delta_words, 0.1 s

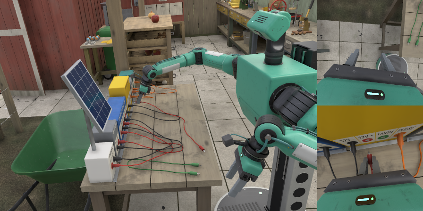R -182 703 1537, -42 91 1, 1 0 100, 13. L 177 576 615, -42 91 5, 13 0 99, 66. Base. Camera 1610, -3 44 90, 100 8 0

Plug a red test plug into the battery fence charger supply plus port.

R left 5 up 1 away 1 tipaway 0 close 13 L right 0 B500500500
